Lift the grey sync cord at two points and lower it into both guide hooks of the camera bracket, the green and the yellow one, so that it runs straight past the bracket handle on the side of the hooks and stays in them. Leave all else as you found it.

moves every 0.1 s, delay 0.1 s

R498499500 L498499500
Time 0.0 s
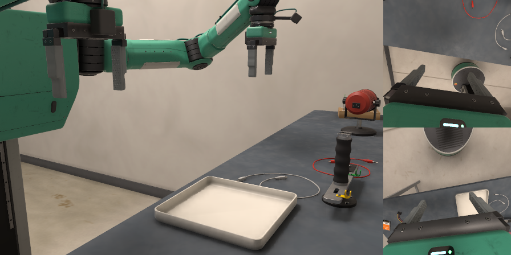C512 R459516392500600500553500585110e401500329 L547517506499600500447500415110e500501576

B504503500
B513510500
B524518500
L504502500 B534526500
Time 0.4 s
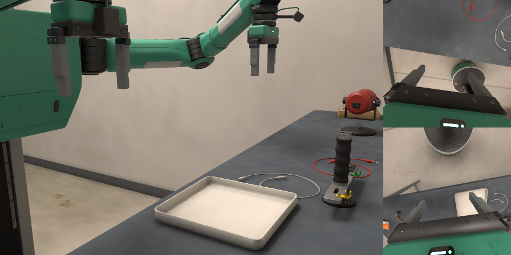C512 R465516392501600500553500585110e408500330 L552516506500600500447500415110e507501577

B541532500
B545535500
R499499501 B544534501
B541531501
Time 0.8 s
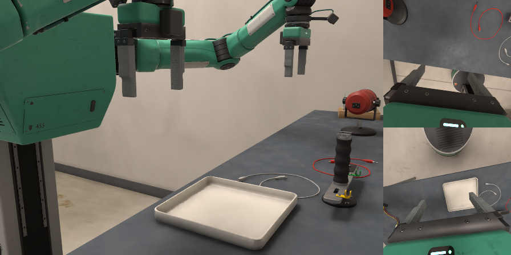C512 R491516395500600500552500585110e433500332 L578517509499600500447499415110e531501579

B532524500
B523517500
B511508500
hold
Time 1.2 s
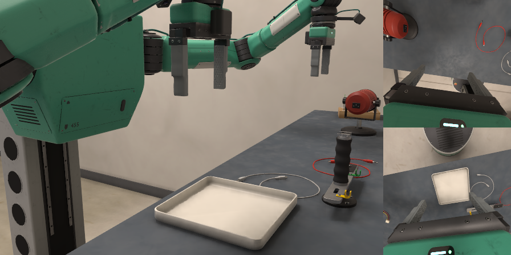C512 R504516396500600500552500585110e445500333 L591518510499600500447499415110e543501580

hold
hold
hold
hold
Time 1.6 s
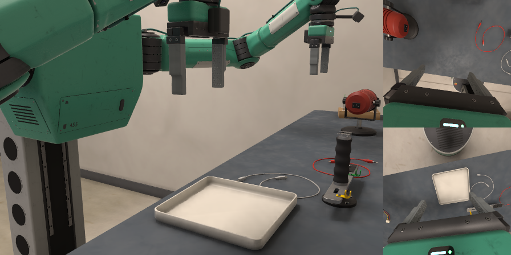C512 R503516396500600500552500585110e445500333 L590517510499600500447499415110e543501580

hold
hold
hold
hold
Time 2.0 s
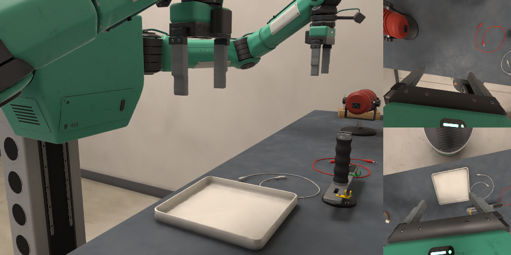C512 R503516396500600500552500585110e445500333 L590517510499600500447499415110e543501580

R500500500500503500500e499495500 L498499498500501500500
R500500501500508500491e499490500 L497499495500502500491
R501500502500514500500e496483498 L495500491500503500500e504497496
R503500503500520500487e494473498 L493501488500504500487e502493495
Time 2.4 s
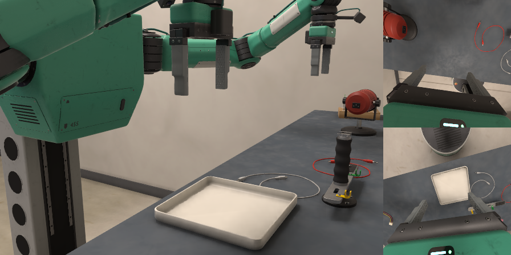C512 R504517396500600500562501578101e444496333 L590518508499600500445499416101e544500579

R504500504500525499500e492465499 L492500486500505500500e503492494
R505501505500528499491e492462501 L492501484500506500491e505493492
R505502505501529500500e494463504 L492502482500506499500e506495491
R506503505501530500491e498475505 L491503482500506500491e507496491
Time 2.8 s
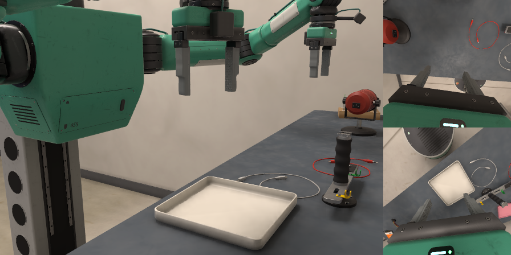C512 R506518398499600499589501546082e441479334 L587519501500600500438500421083e545497577

R506504505500530500500 L491504483500506500500e506497489
R505505505500530500490 L492504482500506500490
R505505504500529499500 L492504482500506500500
R505504504500529499491 L491504482500506500491
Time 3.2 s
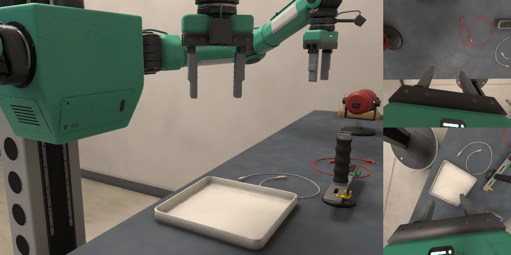C512 R509520400500600500600500502063e443476336 L584521493499600500431500427064e548497573

R505505505500530500500 L491505483500506500500
R505506505500530500491 L492506483500506500491
R506507505500530500500 L492507483499507500500
R505507504500529500491e506495505 L492506482499507499491
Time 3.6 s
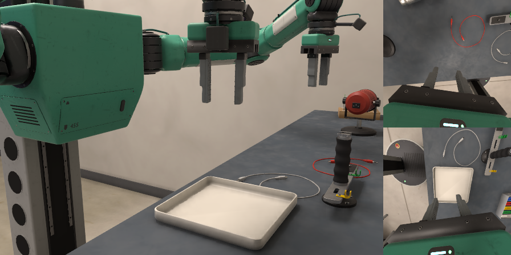C512 R512523403499600500590501457045e446475338 L581524486499600500424499435046e550498568

R505507505500529499500 L491506483500506499500
R505507505500530499490 L491507483500506500490
R505508504500530500500 L492508482500506500500
R506508504500530500495 L492508482500506500495
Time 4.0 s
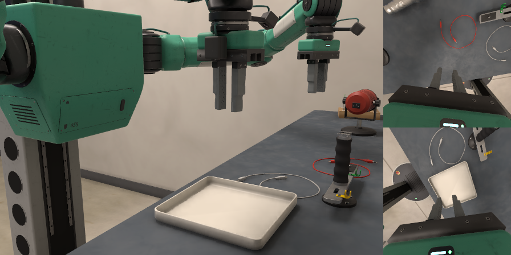C512 R515527405500600500562500421026e448473340 L578528478500600500418500442027e552499563

R506509505500530500500 L491507482500506500500
R505509505500530500500 L491507483500506500500
R505509505500530500500 L492509483500506500500
R505509505500529500500 L492509483500506500500
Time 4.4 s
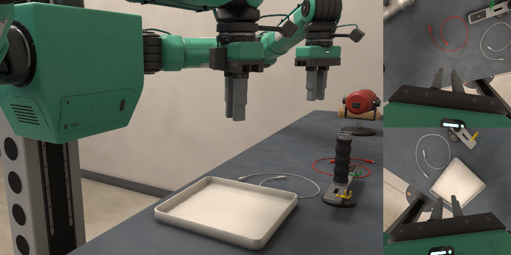C512 R518531407499600500520500402022e451473342 L575532470500600500413500450022e554501557

R505509504500529500500 L491509482500506500500
R505510504500530499500e506497506 L492509482499506500500
R505510505500530499500 L492509482499506500500e504501485
R505510505500530500500 L491510483500506499500
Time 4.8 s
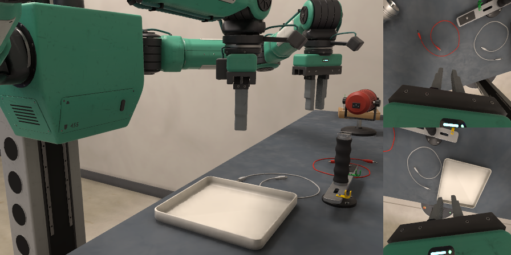C512 R521536409500600500474500403022e454472344 L572537462499600500409499458022e556502551

R505511504500529500500 L492510483500506499500
R506511504500529500500 L492511483500506500500
R506511505500529500500 L491511483500506500500
R505512505500530500500 L492511483500507500500
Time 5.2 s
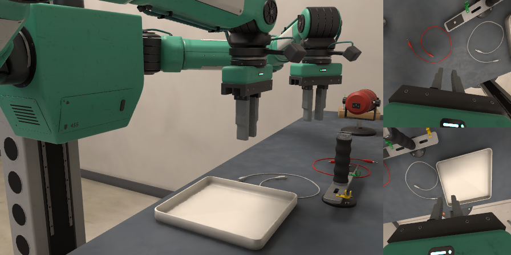C512 R524541411500600500434500425022e457472347 L569542454500600500406500467022e558504545

R505512504500530500500 L492511483500507500500
R506512505500530500500 L492511482500506500500
R505512505500529500500 L492511482499506500500
R505512505499530500500 L491512482499506500500
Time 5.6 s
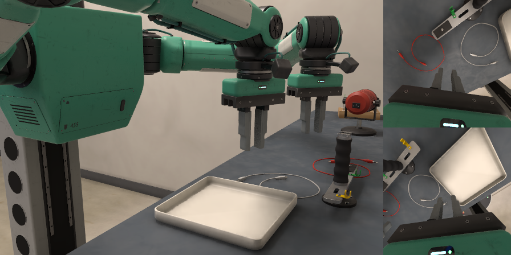C512 R527547414500600500408500462022e460473350 L566547446500600500403500477022e559507538

R506513505499530500500 L491513483500506499500
R506513505500529500500 L491513482500506499500
R505513504500525500500 L492513482500505500500
R505513504500521500500 L493512484500504500500
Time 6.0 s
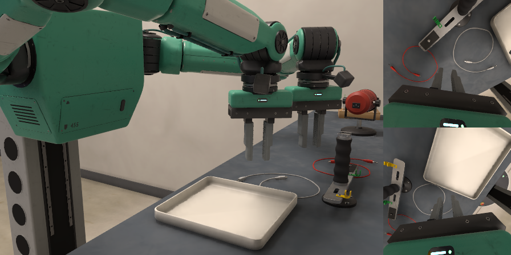C512 R530553416500600500400500504022e464474353 L563554439500600500401500486022e559510530

R504510504500515499500 L494509487500503500500
R502507503500508499500 L495506491
R500503501500504500500 L496503495499501500500
hold
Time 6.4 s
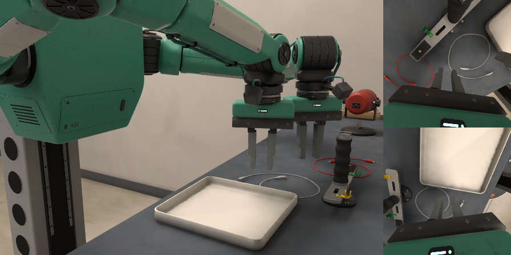C512 R532557417500600500402500520022e466476355 L561557434500600500401500489022e559512527

hold
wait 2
R498498500
L498498500
hold
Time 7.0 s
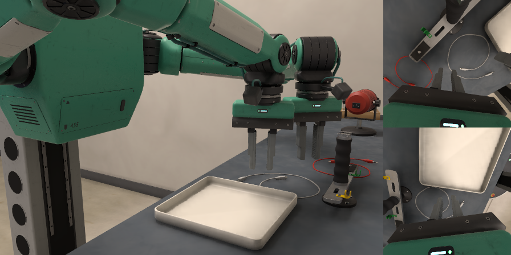C512 R531557417500600500402500520022e466475355 L561557434500600500401500489022e559512527

hold
hold
R499503500 L498502500
R500507500500499500500 L497506499
R501514501 L497513499e500502497
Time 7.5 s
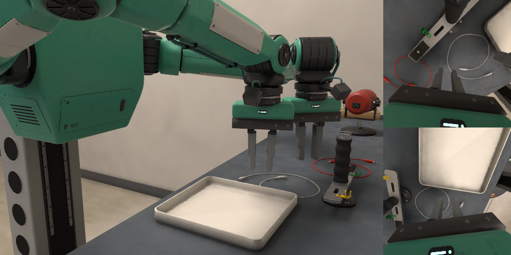C512 R532558417500600500402500519022e466476355 L560558434500600500401500489022e559513527

R502519501e506509503 L496517498e500505497
R501519501 L497517499
R500515500500499500500 L498515500
R499512501 L498512500
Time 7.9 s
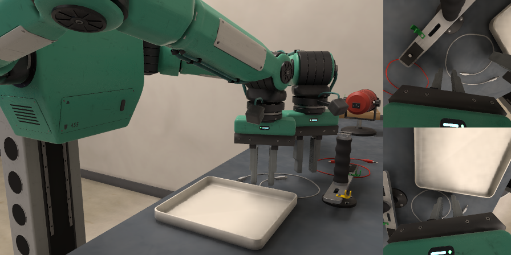C512 R532567417499600500402500518022e469480356 L560566434500600500401500489022e559515527

R499508500 L498508499
R499505499 L499504500
R499502499 L499502500
hold
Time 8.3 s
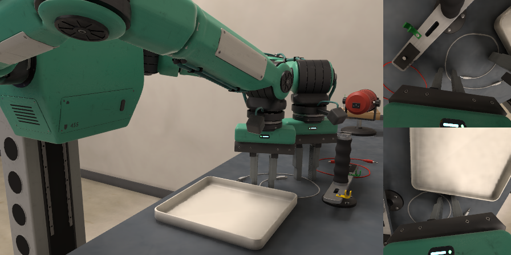C512 R533569417500600500402500518022e469481356 L559569434500600500401500489022e558516527

hold
R499501500500500500478 L499501500500500500478
hold
hold
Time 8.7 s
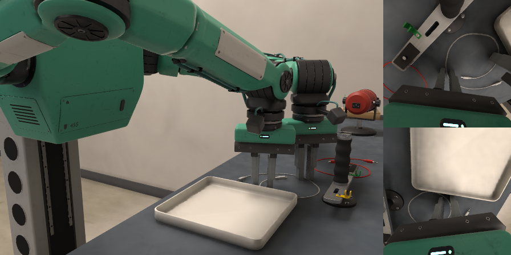C512 R533569417500600500402500518001e469481356 L559569434500600500401500489001e558516526

hold
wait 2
R497495500 L500495500
R497488499500498500500 L500487501
R498476498500494500500 L501475501500501500500
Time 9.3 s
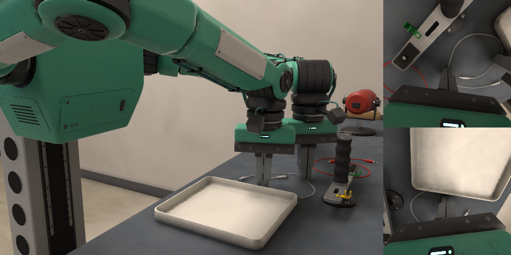C512 R532568417500600500402500518001e468480356 L560567434500600500401500489001e559516527

R497468497500490500500 L501468501500503500500
R498463495500484500500 L503464502500504499500
R499463493499480500500 L504464502500505499500
R499465492499477500500 L504466502501505500500
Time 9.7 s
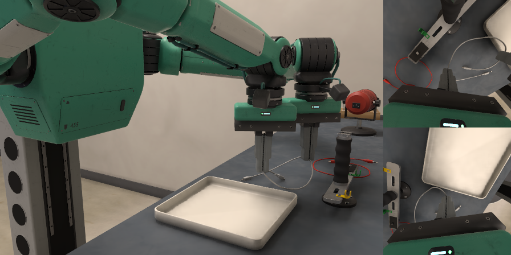C512 R532554415500600499400500498001e465474354 L561554434500600500400500494001e559509527

R500469492499475499500 L504468501501506500500e501484496
R501472491499475499500 L505471500500506500500e501482496
R502473490498476499500 L506473499500505500500e501485496
R503475489498475500500e495493498 L507475499500506500500
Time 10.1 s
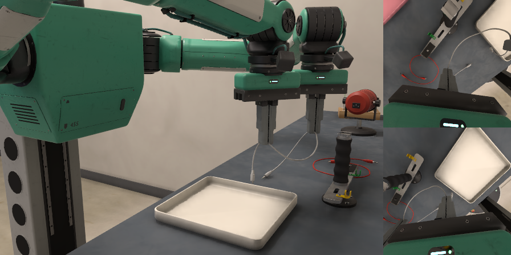C512 R533541412501600497408500462001e461470353 L564540435500600500400500502001e560502526

R504475489499475500500 L507475498500506500500
R505476488499475499500 L507476498500506500500
R504479488499475498500 L507479498500506500500e499481496
R505480487499476498500 L508480498500506499500
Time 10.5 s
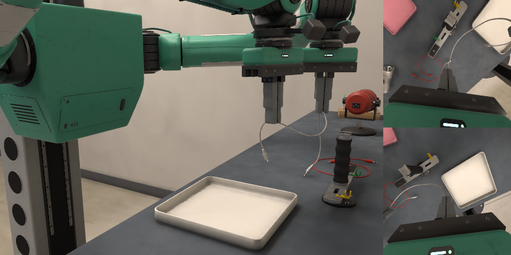C512 R535530407504600496429500430001e459467351 L567530434499600500401499512001e560494524

R505482487499475499500 L507481498500505499500
R506485487499475499500 L507485497500506500500
R507488486500475499500 L508488497500506500500e499489492
R507490486500475498500 L508490497500506500500e498484496
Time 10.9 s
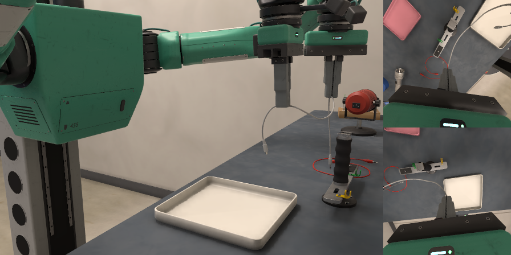C512 R539523401506600497460500408001e457468349 L571523433500600500402500521001e559489522

R507490486500475498500 L508489497500506499500e498486494
R507490486500475498500 L508490498500506499500e499493492
R508492486500475498500 L508492497500506500500e499496492
R508495486500475498500 L507495496500505500500
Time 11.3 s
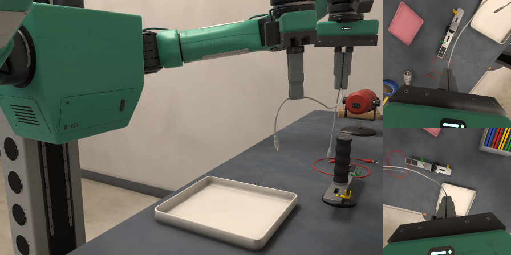C512 R542519394509600500498500400001e456470347 L576519432500600500405500530001e559485520

R508497487500476498500 L506496496500505500500
R509497488500476498500 L506497496500506500500
R510497488500475498500 L506497496500506499500
R510498488500475498500 L505498495500506499500
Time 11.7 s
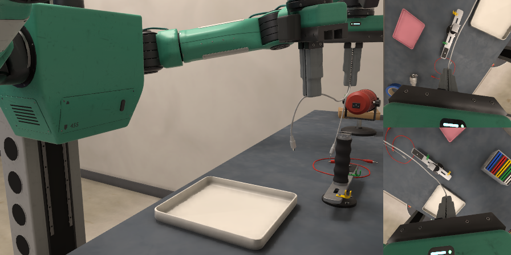C512 R547518389511599504535500407001e457473346 L579517430500600500407500538001e558484518

R510498488500475499500 L504498495500506500500
R510498488501475499500 L505498495500506500500
R510498488501476498500 L506497496500506500500
R509498487501478498500 L506498496500505500500
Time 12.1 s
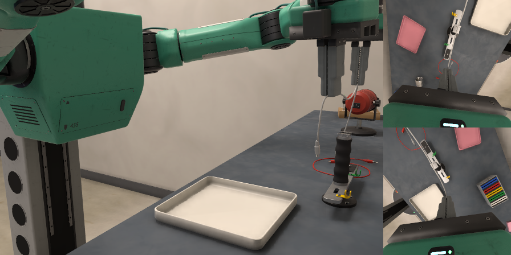C512 R552517383510599509568500427001e459477347 L582517428500600500411500546001e558484515

R507497488501481499500 L506498496500504499500
R505498490500486499500 L506498498500503499500
R503499492499492499500 L505498500500502500500
R500499494499497500500
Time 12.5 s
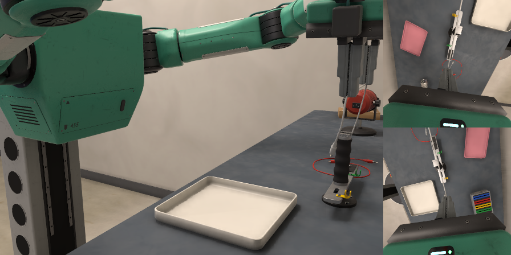C512 R556517379508599513585500447000e461478349 L585516426500600500414500552001e558484512

hold
hold
hold
hold
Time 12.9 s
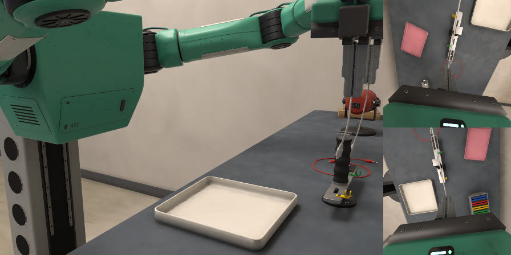C512 R556517379508599513586500448000e462478349 L585516425499600499415500552001e558484512

hold
hold
hold
hold
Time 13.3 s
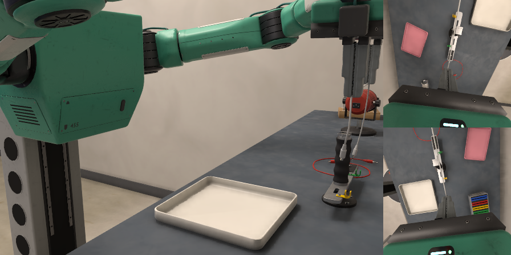C512 R556517379508599513586500448000e462478349 L585516425499600499415500552001e558484512

hold
hold
hold
hold
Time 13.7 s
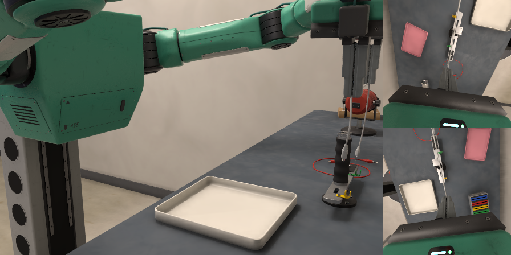C512 R556517379508599513586500448000e462478349 L585516425499600499415500552001e558484512

hold
hold
hold
hold
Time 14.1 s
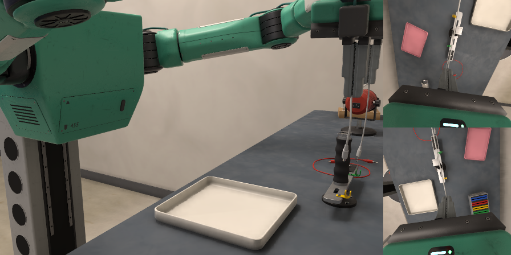C512 R556517379508599513586500448000e462478349 L585516425499600499415500552001e558484512

R500504497 L504504502
R504509496498501501500 L507510501
R507519496497501502500 L510519499
R507528496496501502500e511510508 L511528499
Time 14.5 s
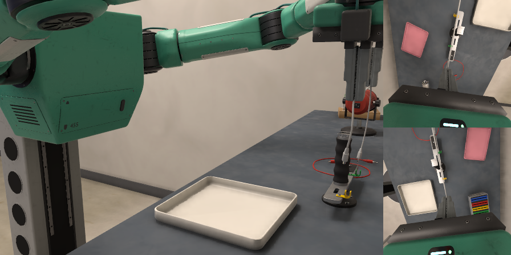C512 R558520378508599512585500448000e464480351 L587519425500600499415500552001e558486511

R503536497495500503500e508512506 L506537500
R497542499495500503500e507515503 L499543502
R493545499494501503500e504519500 L494544503
R490542499494501503500e503519499 L492541503
